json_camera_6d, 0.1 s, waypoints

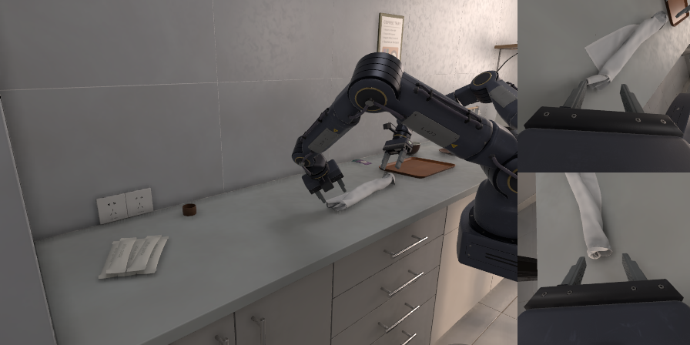R 543 -26 1394, -43 86 -27, -45 5 89, 66. L 238 67 1086, 48 57 67, 85 -49 -19, 62. Base. Camera 430, -3 -96 -27
{"right": {"position": [0.543, -0.026, 1.394], "rotation": [-0.782, -0.505, -0.366, -0.450, 0.052, 0.891], "gripper": 0.066}, "left": {"position": [0.238, 0.067, 1.086], "rotation": [-0.220, -0.658, 0.720, 0.850, -0.492, -0.190], "gripper": 0.062}, "base": [0.000, 0.000, 0.000]}

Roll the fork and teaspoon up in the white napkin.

{"right": {"position": [0.543, -0.027, 1.394], "rotation": [-0.607, -0.497, -0.620, -0.666, -0.108, 0.738], "gripper": 0.066}, "left": {"position": [0.238, 0.067, 1.086], "rotation": [0.181, -0.808, 0.561, 0.859, -0.149, -0.490], "gripper": 0.062}, "base": [0.000, -0.001, 0.000]}
